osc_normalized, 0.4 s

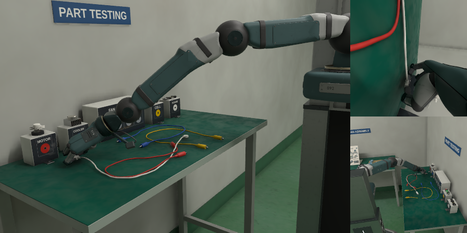R 531 -678 811, -11 -76 -64, 99 -14 0, 1, tips 16 34 106, 26 57 107, 6 43 69. Base. Camera 1104 97 1148, -80 -55 -24, -55 83 -3

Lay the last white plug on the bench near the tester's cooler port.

[-0.001, 0.002, -0.001, 0.000, 0.000, 0.000, 1.00, -0.002, 0.004, -0.006, 0.001, 0.006, 0.002, 0.000, 0.001, -0.028, 0.000, 0.000, 0.000]
